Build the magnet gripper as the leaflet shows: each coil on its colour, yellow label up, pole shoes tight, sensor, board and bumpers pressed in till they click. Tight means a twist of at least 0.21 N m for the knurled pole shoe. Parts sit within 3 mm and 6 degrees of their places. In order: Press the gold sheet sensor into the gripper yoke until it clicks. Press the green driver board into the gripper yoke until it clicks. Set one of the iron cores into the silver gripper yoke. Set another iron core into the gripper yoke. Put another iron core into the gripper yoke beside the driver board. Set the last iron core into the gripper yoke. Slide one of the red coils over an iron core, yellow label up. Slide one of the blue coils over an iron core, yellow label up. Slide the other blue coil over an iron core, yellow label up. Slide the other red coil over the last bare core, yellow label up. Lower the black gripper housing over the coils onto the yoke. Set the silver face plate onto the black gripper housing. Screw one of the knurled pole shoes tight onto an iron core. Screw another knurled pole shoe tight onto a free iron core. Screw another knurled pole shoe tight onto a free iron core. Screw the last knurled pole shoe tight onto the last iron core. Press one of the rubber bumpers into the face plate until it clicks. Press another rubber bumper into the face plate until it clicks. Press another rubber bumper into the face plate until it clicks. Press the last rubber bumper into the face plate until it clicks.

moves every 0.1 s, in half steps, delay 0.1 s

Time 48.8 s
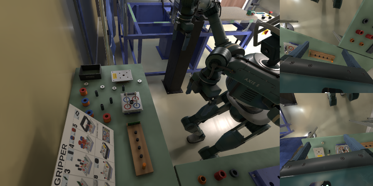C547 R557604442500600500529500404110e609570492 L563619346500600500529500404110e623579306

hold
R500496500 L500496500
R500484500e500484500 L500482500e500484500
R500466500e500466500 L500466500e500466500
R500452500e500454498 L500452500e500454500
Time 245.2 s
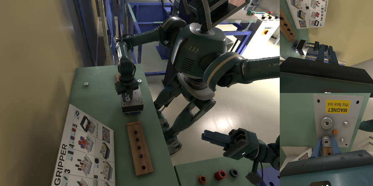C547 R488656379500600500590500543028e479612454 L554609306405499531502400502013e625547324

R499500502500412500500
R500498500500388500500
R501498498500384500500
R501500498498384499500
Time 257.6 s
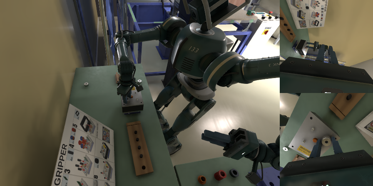C547 R488657379500600500477500403034e478606455 L554609306405499531502400502013e625547324

R500500500498384499500
R500500500498384501500
R500500500499400502466
R500500500500476500500
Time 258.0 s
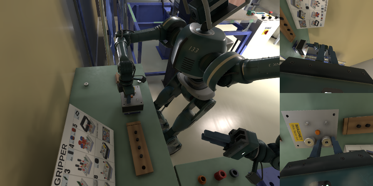C547 R488657379500600499547499412033e478606455 L554609306405499531502400502013e625547324

R499500502502560499500
R499500502502606499500
R499500502502618501500
R499502502502618501500
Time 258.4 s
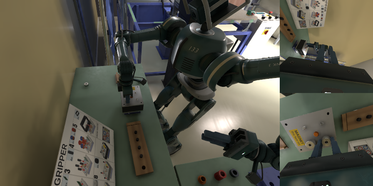C547 R488657379501600500509499400028e478606455 L554609306405499531502400502013e625547324

R499502502502616501500
R499502502502616499500
R499502502502618499500
R499502502502616499500
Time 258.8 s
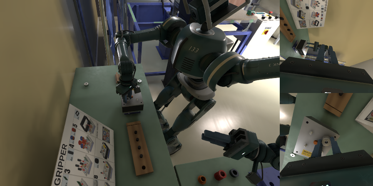C547 R488657379500600499424499435028e478607455 L554609306405499531502400502013e625547324

R499502502502614501500
R499502502502614499500
R499502502502618499500
R499502502502616499500
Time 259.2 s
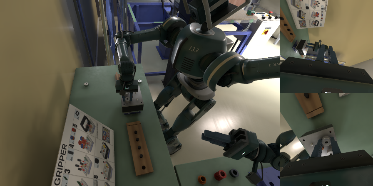C547 R488657379500600499400500500028e478607455 L554609306405499531502400502013e625547324

R499502502502616499500
R499502502502616499500
R499502502502616499500
R499502502502618499500
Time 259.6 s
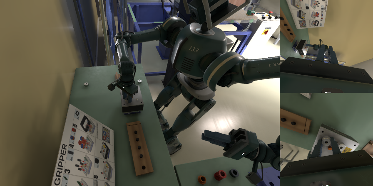C547 R488657379500600500441500581028e478608455 L554609306405499531502400502013e625547324

R499502502502616499500
R499502502502616499500
R499502502502616499500e502516499
R499502502504616499500
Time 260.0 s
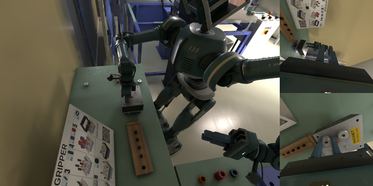C547 R488657379500600500510500599028e478609455 L554609306405499531502400502013e625547324

R499502502504616499500
R499502502504618499500
R499502502502610499500
R499502502502568499500
